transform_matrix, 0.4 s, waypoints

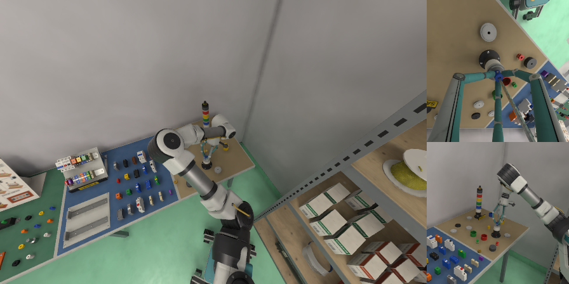R 312 -545 118, 23 24 -94, 65 69 33, 16, tips 0 -13 199, 13 8 199, -13 8 199. Base. Head -74 53. Camera 129 -80 948, 17 -58 -80, -96 -28 0
matrix: -0.726 0.647 0.233 0.312 0.687 0.687 0.236 -0.545 -0.008 0.332 -0.943 0.118; gripper: 0.016; thumb: 0.000 -0.013 0.199; index: 0.013 0.008 0.199; middle: -0.013 0.008 0.199
base: 0.000 0.000 0.000
head: -1.288 0.923

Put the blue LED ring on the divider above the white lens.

matrix: -0.726 0.647 0.233 0.312 0.688 0.686 0.237 -0.545 -0.007 0.332 -0.943 0.124; gripper: 0.020; thumb: 0.000 -0.015 0.198; index: 0.014 0.009 0.199; middle: -0.014 0.008 0.199
